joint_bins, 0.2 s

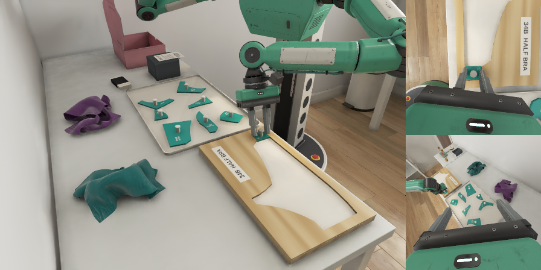R joints 64 49 -21 131 -99 94 32, 501 -207 382, 60 49 -64, 59 -81 -7, 110. L joints 71 43 -83 106 -125 99 118, 600 259 37, 21 33 -92, 84 -54 0, 30. Torso joints 562. Base. Camera 1219 616 501, -60 -57 -56, -67 74 -3

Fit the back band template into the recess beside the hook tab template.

128 128 128 128 128 128 128 255 134 127 133 130 135 136 127 71 128 128 128 128
